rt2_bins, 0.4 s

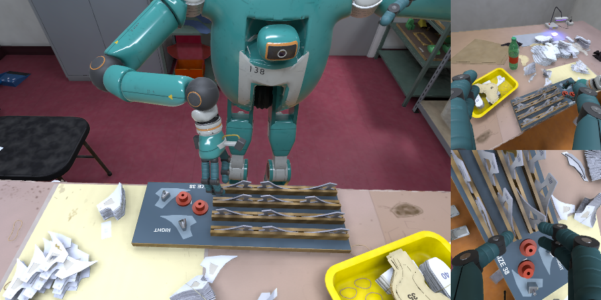R 465 -135 126, 34 17 -92, 91 -31 28, 33, tips 0 -26 146, 12 25 147, -12 25 147. L 405 221 496, 76 -41 -50, -44 -90 7, 126, tips 0 75 145, 12 -74 147, -12 -74 147. Base. Camera 881 -97 716, -67 -4 -74, -5 100 -1

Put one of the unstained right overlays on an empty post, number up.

0 120 192 140 151 85 95 188 128 128 128 128 128 128 128 128 128 128 128 128 128 128 128 0 128 128 128 128 128 128 128 128 128 128 128 128
